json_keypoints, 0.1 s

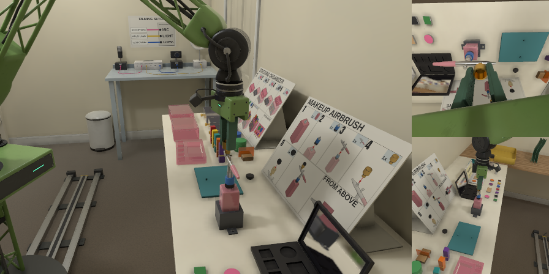R 890 37 202, 0 0 -100, -61 79 0, 25. Base. Camera 1017 -664 515, -24 90 -37, 97 25 0
{"arm": {"points": [890.1, 37.9, 321.7, 903.5, 19.7, 201.7, 876.3, 55.2, 201.6]}, "base": [0.0, 0.0, 0.000]}

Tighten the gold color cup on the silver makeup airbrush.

{"arm": {"points": [890.2, 37.5, 321.8, 892.8, 27.7, 201.8, 887.0, 46.8, 201.8]}, "base": [0.1, -0.1, 0.000]}
